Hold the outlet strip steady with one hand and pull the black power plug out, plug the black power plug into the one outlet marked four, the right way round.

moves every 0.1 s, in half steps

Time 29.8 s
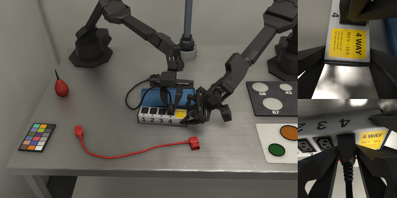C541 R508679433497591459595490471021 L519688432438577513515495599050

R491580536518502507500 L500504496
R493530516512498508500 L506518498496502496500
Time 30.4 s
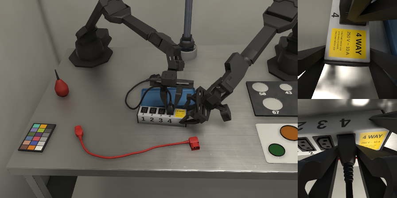C541 R508679433496591459596493473021 L519688432438577513515496599050

R500462488492498498500 L508518494498500496500
R500466488 L506516494
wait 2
R500462488494500494525 L504506494498500500500
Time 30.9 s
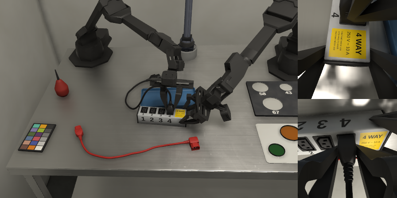C541 R508679433495591458596493474021 L519688432438577513515495599050

R498458488 L500498494
R498456488 L500496494496500502500
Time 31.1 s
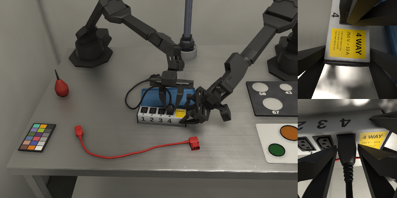C541 R508679433496591459596493474034 L519688432438577513515495599050

R500456492
R508454512490500494500
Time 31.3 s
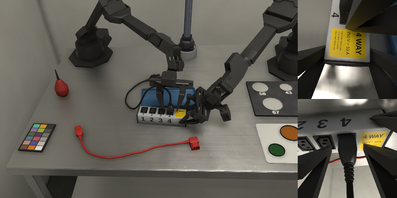C541 R507679433496591459596493474046 L519688432438577513515496599050

R517450533486500495500 L500494494498500500516
R524440559482498495500
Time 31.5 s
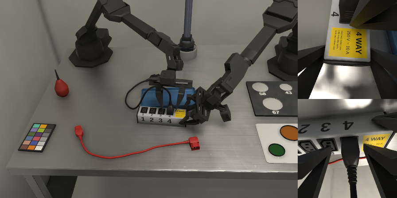C541 R507679435495590457596493472046 L519689432438578513515496599059

R531428579478496495500 L502486494
R523416585478496497500 L508454492496498504500
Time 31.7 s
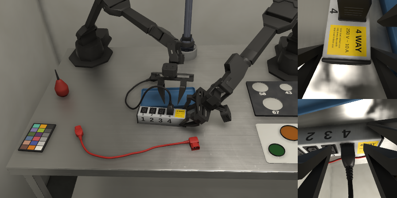C541 R509677442495588453596492473046 L519689432439578513516496599066

R511406580480498499500 L518420487496496506500
R500404564482498499500 L539388481
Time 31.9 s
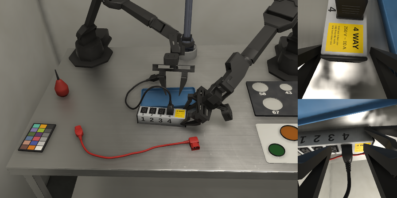C541 R510672449494586450596492474046 L521687433439578514515495599066

R496410552484500499500 L557368474
R495420540484500497500 L571376471494498508500
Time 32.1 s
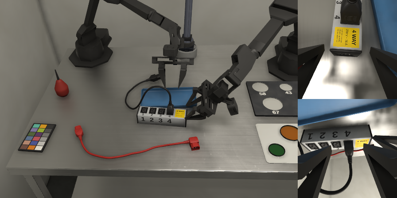C541 R509668453493585448596492474046 L525679431439578513515495599066

R499430532 L573394473
R501442522 L565412480494500506500
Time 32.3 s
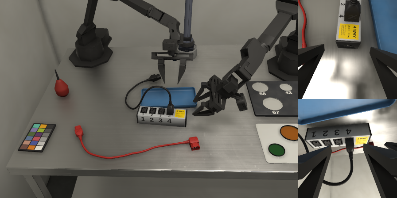C541 R509665455493584446596491474046 L531673429438577513515495599066

L554428488
L534442493
